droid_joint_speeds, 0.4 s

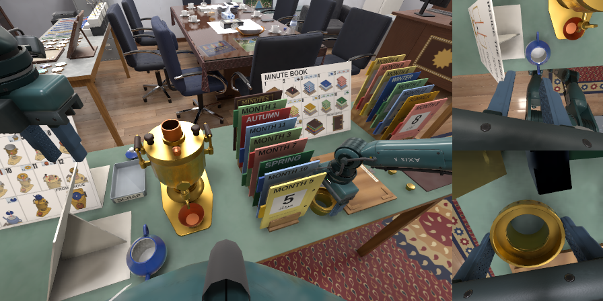R joints 88 49 -125 90 -92 54 115, 460 -306 48, 0 -1 -100, 95 30 0, 84. L joints 113 66 -88 125 -70 103 -119, 341 257 377, 1 0 -100, 0 -100 0, 32. Torso joints 479. Base. Head 0 45. Camera 111 0 609, 71 0 -70, 0 -100 0

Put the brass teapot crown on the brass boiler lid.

[0.04, 0.03, 0.01, 0.04, 0.00, 0.03, 0.01, 0.34, 0.00, 0.00, 0.00, 0.00, 0.00, 0.00, 0.00, 0.71, 0.000, 0.000, 0.000, 0.000, 0.00, 0.00]
